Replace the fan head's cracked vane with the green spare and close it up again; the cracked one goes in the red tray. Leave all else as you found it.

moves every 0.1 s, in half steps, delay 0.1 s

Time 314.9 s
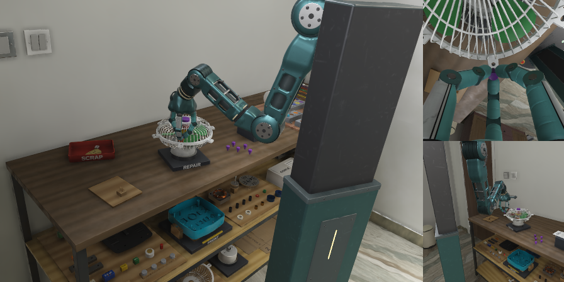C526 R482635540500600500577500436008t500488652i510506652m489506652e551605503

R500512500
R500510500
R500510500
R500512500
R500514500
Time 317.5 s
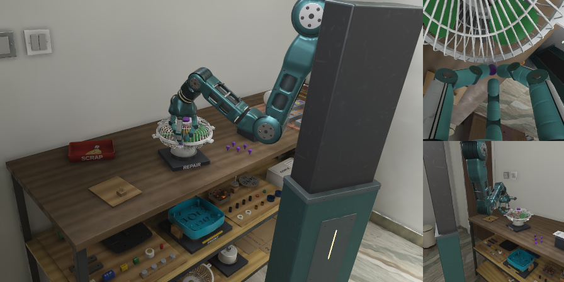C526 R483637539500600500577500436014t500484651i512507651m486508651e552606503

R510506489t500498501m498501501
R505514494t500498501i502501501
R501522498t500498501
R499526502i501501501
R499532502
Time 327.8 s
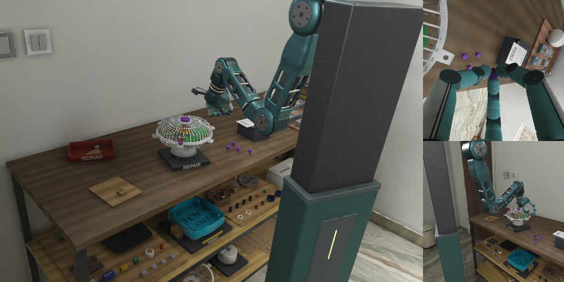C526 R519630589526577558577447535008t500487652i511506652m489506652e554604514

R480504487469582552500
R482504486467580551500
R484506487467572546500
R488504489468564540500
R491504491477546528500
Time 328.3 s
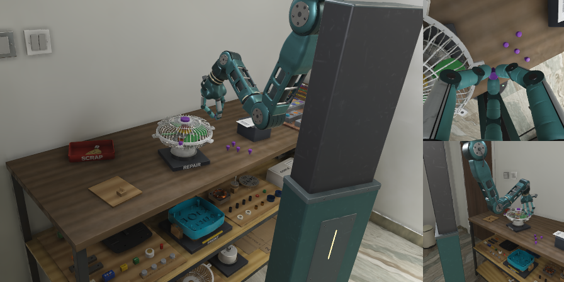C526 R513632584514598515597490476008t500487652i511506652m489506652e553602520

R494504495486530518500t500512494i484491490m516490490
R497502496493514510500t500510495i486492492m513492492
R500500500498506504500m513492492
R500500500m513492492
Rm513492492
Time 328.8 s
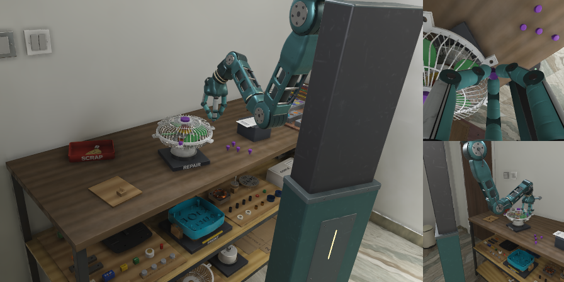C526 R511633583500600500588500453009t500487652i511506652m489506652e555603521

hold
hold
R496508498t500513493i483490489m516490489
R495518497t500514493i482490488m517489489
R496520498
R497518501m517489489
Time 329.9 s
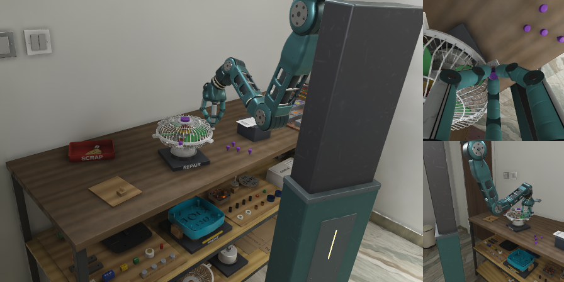C526 R511638582500600500588500453008t500487652i511506652m489506652e555603519

R500516500
R501520498t500516491i480488486m520488486
R501522498t500518490i477487484m522486484
R501524498t500520488i475486482m524485482
R501526498m524485482
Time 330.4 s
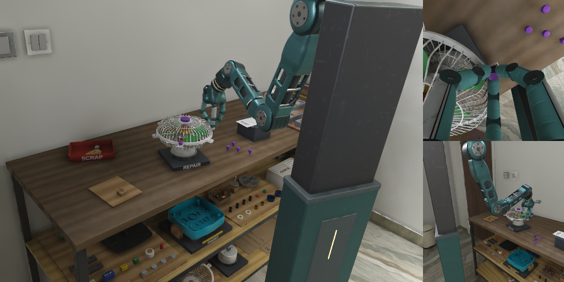C526 R510641583499600501588501453008t500487652i510506652m489506651e556603518

R501524498m524486483
hold
hold
R501514498t500510495i486492492m513493493
R501506498t500499500i499500500m501500500
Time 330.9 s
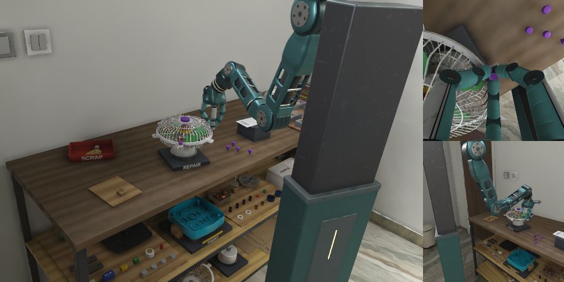C526 R510641582499600502588502453008t500488651i510506652m489506651e556604518

R501500498i501500500m499500500
R501494498t500499500i501501500m499501500
R501486498t500499500i501501500m499501500
R503478499t500498499i502501499m498501499
R510478494t500498499
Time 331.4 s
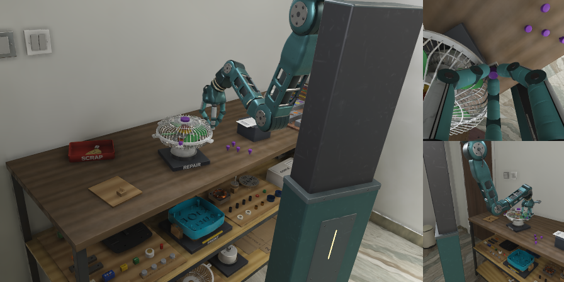C526 R511640582500600500588500453013t500485652i513507653m487507652e555604518

R516486490t500498500i503502500m498501500
R516496490t500498501m498501501
R512504495t500498501m498501501
R506514496i502501501m498501501
R503522499
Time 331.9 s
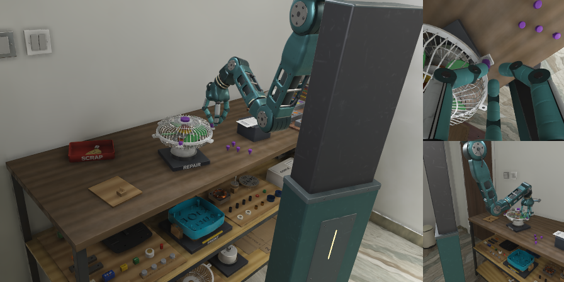C526 R514637581500600501588500453019t500482652i515509652m485509652e557604517

R499526502
R497530501t500498501
R500528500t500496503
R504528497t500493504
Rt500491505
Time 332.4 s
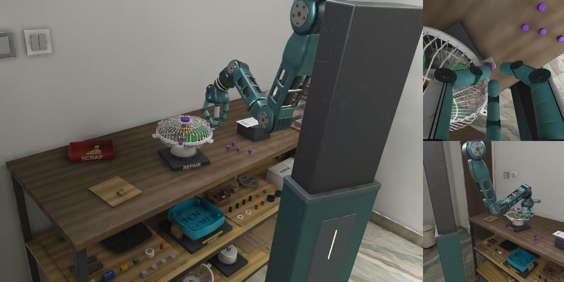C526 R513639581498600502588503453018t500486649i517510653m484509652e557604517

Rt500490506
Rt500488507
Rt500487507
R504526497t500486507
R506518496t500485507
R507508495t500484507
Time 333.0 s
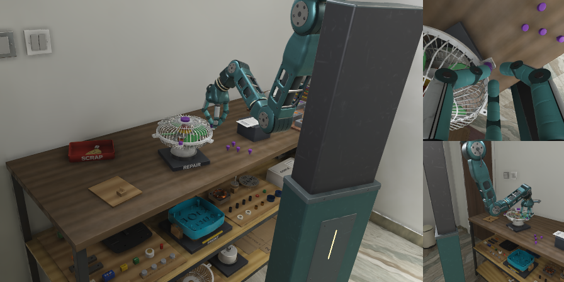C526 R513639581498600503588503453018t500486650i517510653m484509652e557604517

R507500495t500485507
R504492497t500487505
R501494498
Rt500500499
R500498500t500508496
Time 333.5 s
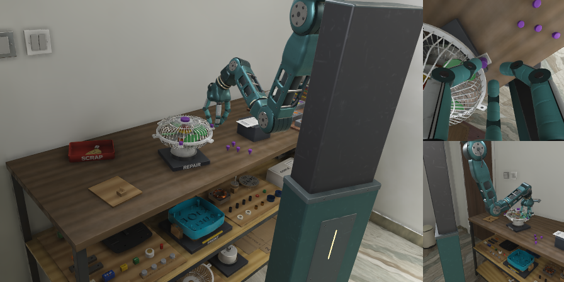C526 R515637580500600501588501453028t500470657i517510653m484509652e557604517

Rt500510496
hold
hold
R500494500
R504486502
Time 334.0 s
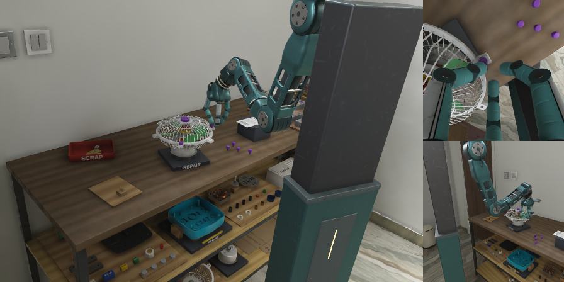C526 R515637580500600500588500453022t500480653i517510653m484509652e557604517

R516486504500506500500
R533496506500514500500
R552520508498520499500
R568542512500526500500
R576558514500530500500
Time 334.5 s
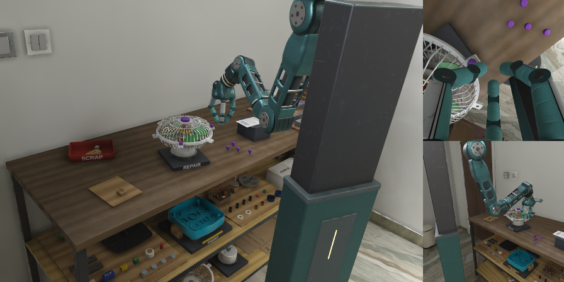C526 R521636582500600500584500445022t500480653i517510653m484509652e559605516

R580566514500532500500
R581568512500532500500
R580568511501530498500
R574562513501528498500
R566556511501526498500
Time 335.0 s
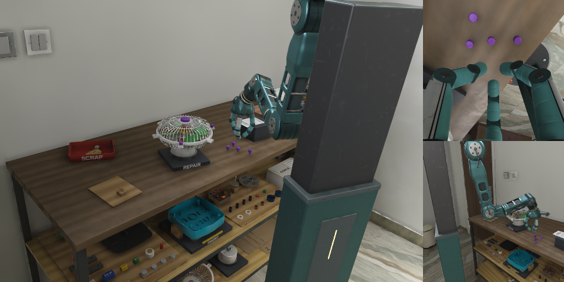C526 R542653586500600500565500424022t500480653i517510653m484509652e565606509

R549540509503520499500
R529524506501512498500
R514512503500506500500
hold
hold
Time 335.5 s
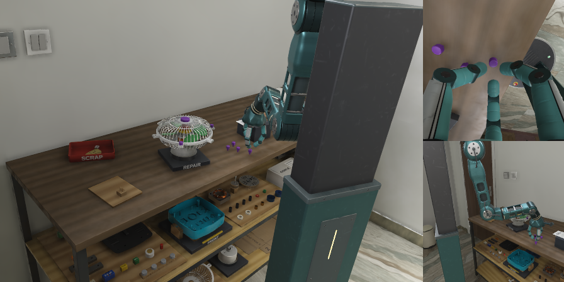C526 R553663588500600500552500415022t500480653i517510653m484509652e567607507

hold
hold
R499512502
R498526504
R498528504
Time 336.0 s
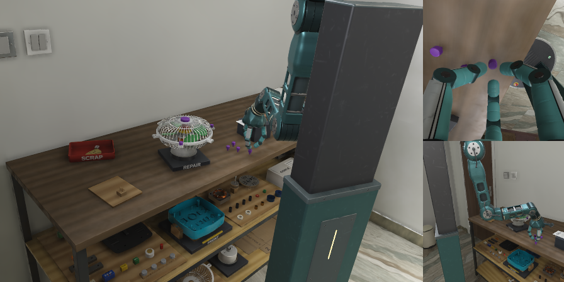C526 R553664588500600500552500415022t500480653i517510653m484509652e567607507

R499524502
R501516503
R502510501
R500506500
hold
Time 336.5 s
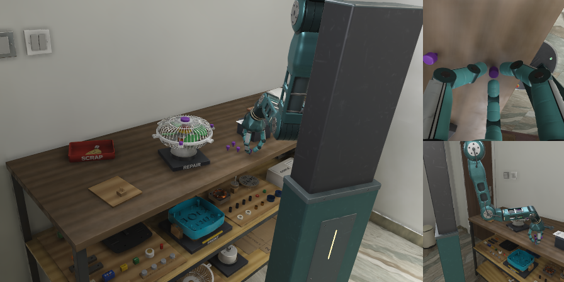C526 R553669589500600500552500415022t500480653i517510653m484509652e567607508

R500502500
hold
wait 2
Rt500506500i495497500m504498501
hold
Rt500506500i495497500m504497500
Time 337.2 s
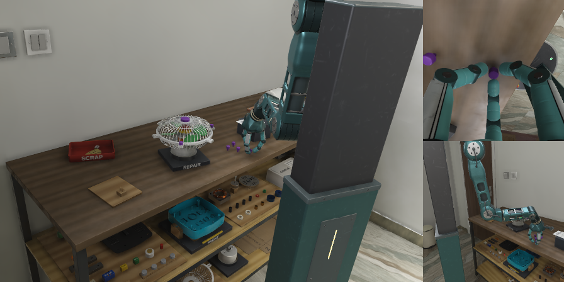C526 R553670589500600500552500415018t500483653i515509653m485509653e567607508

Rt500506499i495497499m506497499
Rt500501499i499499499m506497499
Rt500506497i492495496m508495496
Rt500512493i484491490m515491490
Rt500515492i481489488m518490488
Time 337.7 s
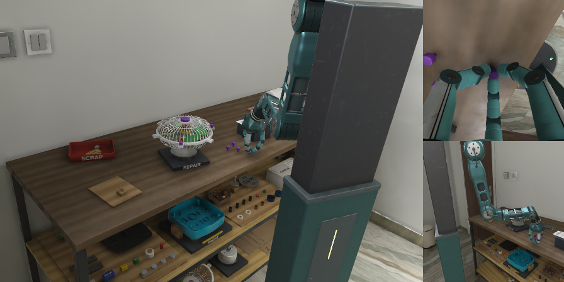C526 R553670589500600500552500415009t500487652i512507653m489506653e567607508

Rt500512494i485491491m514492491
Ri485491491
Rm515492491
Ri484491490
Rt500512494m515491490
R499496502t500513494i483490490m516491490
R497492501i483490489
R488480501500498500500t500513493i482489489m517491489
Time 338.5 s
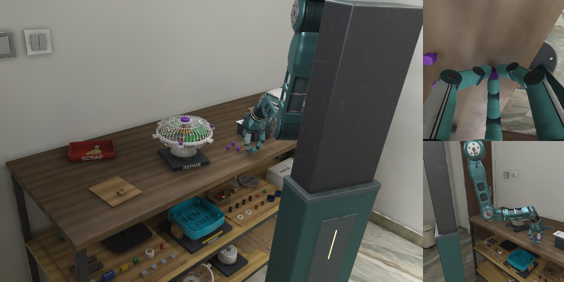C526 R553669589500600500552500415009t500488652i511507652m489506652e567607508

R473464500500496500500m517490489
R453448503500494500500t500514492i482489488
R434436507500490500500i481489488m518490488
R422430508500488500500
R417430505500488500500i481488487m519489487
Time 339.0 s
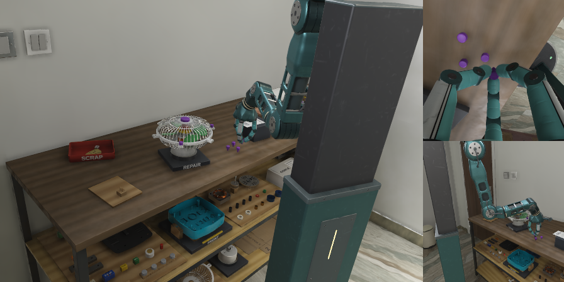C526 R542657590500600500557500418008t500488652i511507652m489506652e565606510

R414430506500488500500t500515492i480488487
R414428506500486500500
R414428506497486501500i480488486
R413430503497488501500
R411434504500488500500
